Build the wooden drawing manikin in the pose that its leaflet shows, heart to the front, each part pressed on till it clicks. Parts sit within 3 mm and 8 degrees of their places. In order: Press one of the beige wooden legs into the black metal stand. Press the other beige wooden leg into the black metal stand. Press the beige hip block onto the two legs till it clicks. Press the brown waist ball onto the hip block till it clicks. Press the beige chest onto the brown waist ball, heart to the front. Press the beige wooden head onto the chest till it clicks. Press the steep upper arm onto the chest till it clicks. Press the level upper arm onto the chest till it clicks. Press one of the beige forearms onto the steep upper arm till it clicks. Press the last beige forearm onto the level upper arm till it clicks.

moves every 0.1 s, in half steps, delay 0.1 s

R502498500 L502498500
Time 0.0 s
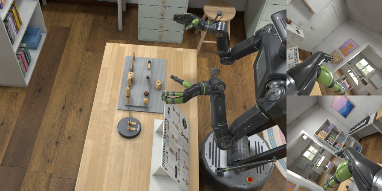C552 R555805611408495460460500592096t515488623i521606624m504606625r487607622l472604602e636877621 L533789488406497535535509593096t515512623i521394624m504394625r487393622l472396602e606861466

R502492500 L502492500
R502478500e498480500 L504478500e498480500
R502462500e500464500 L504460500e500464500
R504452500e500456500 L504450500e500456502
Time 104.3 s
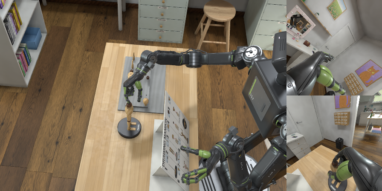C552 R495838504515574434404496474020t516522625i515572625m506543574r490540566l479539559e574834572 L542777390400497502502509600096t515512623i521394624m504394625r487393622l472396602e618849394

hold
hold
hold
hold
R501498497
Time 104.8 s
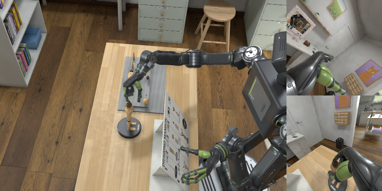C552 R494838503515574434404496473020t516522625i515572625m506543574r490540566l479539560e574834572 L541777390400497502502509600096t515512623i521394624m504394625r487393622l472396602e618849394

R499502498
R501506497
R504508499
R504512501
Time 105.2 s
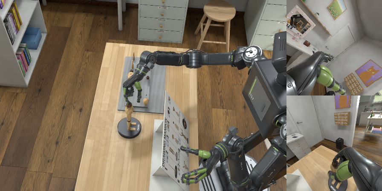C552 R494839503515574434404495473020t516522625i516571625m506543574r490540566l479539560e574834571 L542777390400497502502509600096t515512623i521394624m504394625r487393622l472396602e618849394

R504516501i499500500e501500504
R504518499
R504522499
R504524499i498500500
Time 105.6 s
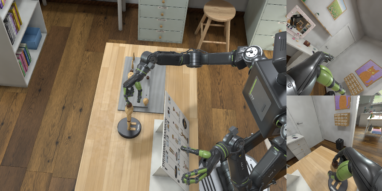C552 R494839503514573433404494474020t516522625i516571625m506544574r490540566l479539560e575834572 L542777390400497502502509600096t515512623i521394624m504394625r487393622l472396602e618849394

R504524501
R504528501i497500500
R504530499
R506532498
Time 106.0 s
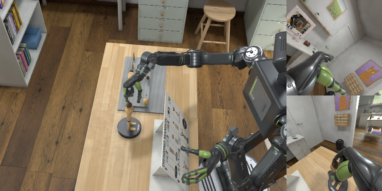C552 R494839503513573433404493474020t516522625i516571625m506544574r490540566l479539560e575835572 L542777390400497502502509600096t515512623i521394624m504394625r487393622l472396602e618849394

R500500500500500500500
Ri496501501
hold
R504502501
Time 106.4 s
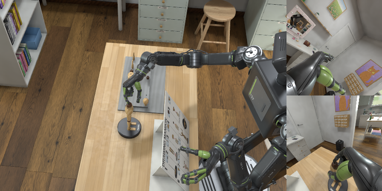C552 R493839503512573432404492474019t516522625i514569625m506543574r490540566l479539560e575835572 L541777390400498502502509600096t515512623i521394624m504394625r487393622l472396602e618849394

Ri498503500
hold
Ri499503500
R503498501
R503492501
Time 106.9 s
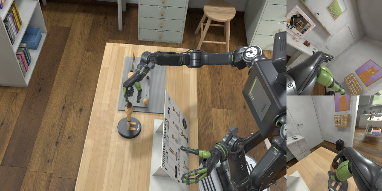C552 R494839503512573432404492474020t516522625i514571626m506544574r490540566l479539560e575835572 L542777390400497502502509600096t515512623i521394624m504394625r487393622l472396602e618849394

R503484501
R503482501i501500500
R504486501i501499500
hold
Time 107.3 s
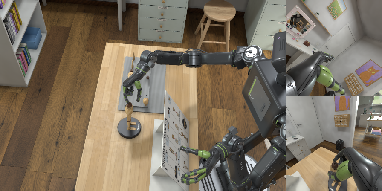C552 R494837503513573433404493474021t516522625i514573626m506544574r490540566l479539560e574834572 L541777390400497502502509600096t515512623i521394624m504394625r487393622l472396602e618849394

hold
hold
R499480517t499495500i500504500
R497464537t499486500i500513500
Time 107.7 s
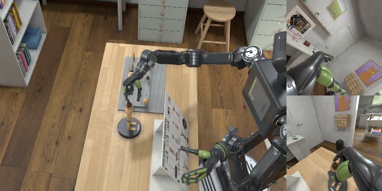C552 R494836504513573433404493474021t516522625i515572626m506544574r490540566l479539560e574833573 L541777390400497502502509600096t515512623i521394624m504394625r487393622l472396602e618849394

R494470563504504501500
R496488583508506500500
R499512590512508498500
R499532592513510500500
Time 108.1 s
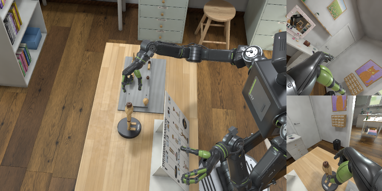C552 R492832519511576435403494477040t515509625i515585626m506544574r490540566l479539560e575830578 L542777390400497502502509600096t515512623i521394624m504394625r487393622l472396602e618849394

R499540592515512500500
R499540592516512499500
R501540590516512499500
R501540590518514498500
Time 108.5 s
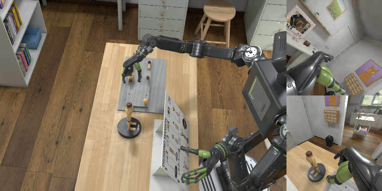C552 R491841539506582444401496485041t515508625i515585626m506544574r490540566l479539560e580830587 L541777390400497502502509600096t515512623i521394624m504394625r487393622l472396602e618849394

R499538592518514498500
R499540592516514499500
R499540590516514499500e518492526
R501540590516512499500
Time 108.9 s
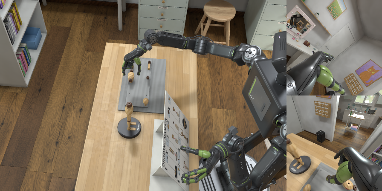C552 R490851560501589454400499495041t515508625i515585626m506544574r490540566l479539560e585830593 L541777390400497502502509600096t515512623i521394624m504394625r487393622l472396602e618849394

R501538590517512501500
R500540586515512500500
R498548576512510498500
R499554559510506499500
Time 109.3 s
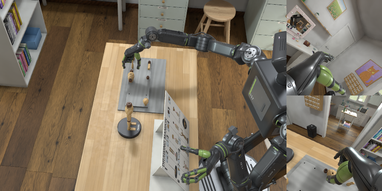C552 R489861580498593464400499504041t515508625i515585626m506544574r490540566l479539560e589828598 L542777391400497502502509600096t515512623i521394624m504394625r487393622l472396602e618849394

R501552525506504500500
R501542497
R503522489
R502504493
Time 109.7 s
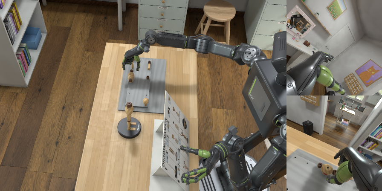C552 R488872585498595468400500506041t515508625i515585626m506544574r490540566l479539560e589831597 L541777391400497502502509600096t515512623i521394624m504394625r487393622l472396602e618849394

hold
hold
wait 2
R503496497
R503496495
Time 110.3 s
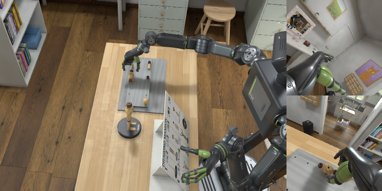C552 R488872585497595468400500506041t515508625i515585626m506544574r490540566l479539560e590832597 L541777391400497502502510600096t515512623i521394624m504394625r487393622l472396602e618849394

hold
hold
R503518495t500504500i500497500
R503538489
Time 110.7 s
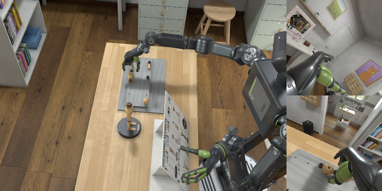C552 R488872584497595468400499506041t515508625i515585626m506544574r490540566l479539560e590832597 L541777391400497502502509600096t515512623i521394624m504394625r487393622l472396602e618849394

R504544486
R502536487t500503500i500496500
R501520491t500503500
Ri500495500
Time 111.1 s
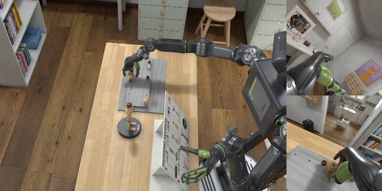C552 R488882582498595468400500506034t514513625i515580626m506544574r490540566l479539560e590835594 L541777391400497502502509600096t515512623i521394624m504394625r487393622l472396602e618849394

Rt501503500i500494500
Rt501504500i500494500
R504496499t500504500i500493500
Rt500505500i500493500
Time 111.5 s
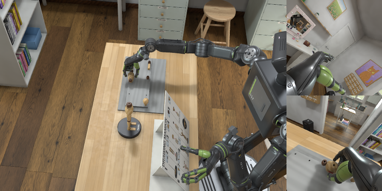C552 R488882582497595468400499506027t515517625i515574626m506544574r490540566l479539560e590836594 L541777391400497502502509600096t515512623i521394624m504394625r487393622l472396602e618849394

Rt500505500i500493500
Rt500505500i500492500
Rt500504499i500494498
Rt500509498i501489497m500500498r500501498l500501498
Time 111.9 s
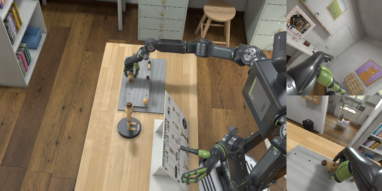C552 R488882582497595468400499506022t515520625i515569627m506544574r490540566l479539560e590836594 L541777391400497502502509600096t515512623i521394624m504394625r487393622l472396602e618849394

Rt501515496i502485495m500500497r500500497l501500497
Rt501516497i502485496m500500497r500500497l501500497
Rt501517497i502484496m500500497r500500497l501501497
Rm500500497r500500497l501500498
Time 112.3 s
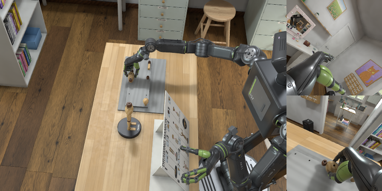C552 R488882582497595468400499506021t515520624i515567625m506544571r490540563l479539557e590836594 L541777391400497502502509600096t515512623i521394624m504394625r487393622l472396602e618849394

R504492499t501516497m500500497r500500497l500500498
R504474499m500500497r500500497l500500498
R503454497
R502440485m500500497r500501497l500501498
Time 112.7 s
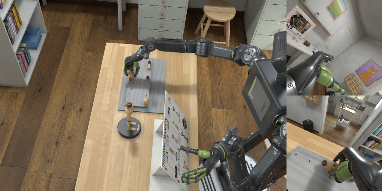C552 R488879582497595468400499506020t515520624i515568626m506544567r490540559l479540554e590835595 L541777391400497502502509600096t515512623i521394624m504394625r487393622l472396602e618849394

R503438470
R504444451m500500497l500501498
R503450436m500501498r499501499
R501454430
